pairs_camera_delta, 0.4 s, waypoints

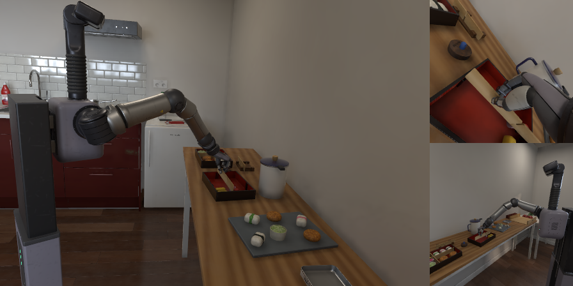R 36 137 1444, -4 96 29, 96 -5 27, 0, tips 13 33 105, 19 45 106, 6 45 105, -8 36 47. Base. Camera 557, 7 -97 -25

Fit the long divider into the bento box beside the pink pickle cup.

position x=+0 y=+6 z=-1 rotation rx=-1.6 ry=-0.1 rz=-0.3 thumb thumb_x=+1 thumb_y=+15 thumb_z=-5 index index_x=-1 index_y=-7 index_z=-3 middle middle_x=-2 middle_y=-8 middle_z=-5 ring ring_x=+0 ring_y=+0 ring_z=+0
